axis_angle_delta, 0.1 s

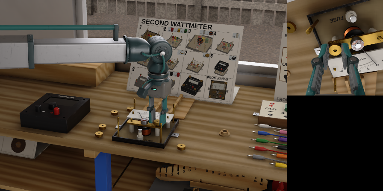R 890 425 66, 0 0 -100, -96 27 0, 24. Base. Camera 1167 -915 702, -22 90 -38, 97 24 1

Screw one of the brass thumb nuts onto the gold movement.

position: 0.0 0.0 -0.1; rotation: 0.01 0.01 -1.00 32.5; gripper: 3.4
base: 0.0 0.0 0.0
